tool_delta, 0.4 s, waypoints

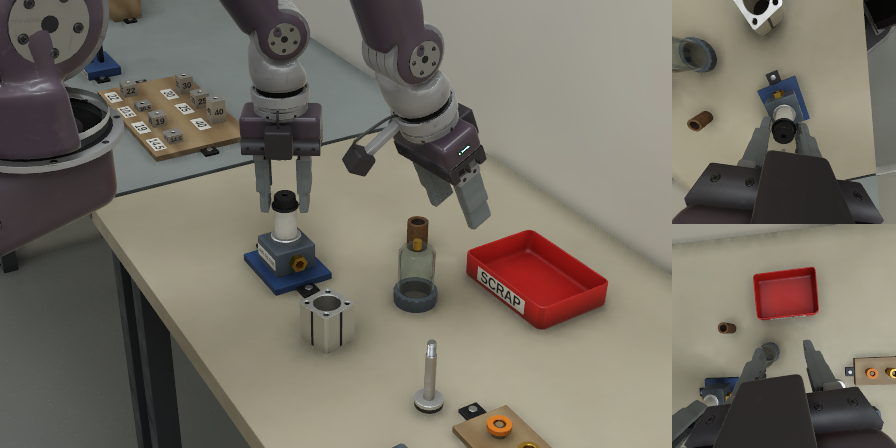R 137 578 1018, 32 92 23, 58 0 -81, 53. L -65 633 1125, 1 100 1, -100 1 5, 37. Base. Camera 1587, 0 51 86, 100 0 0

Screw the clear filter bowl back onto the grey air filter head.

R489479517501481495512 L500500498500500501513 B500500500
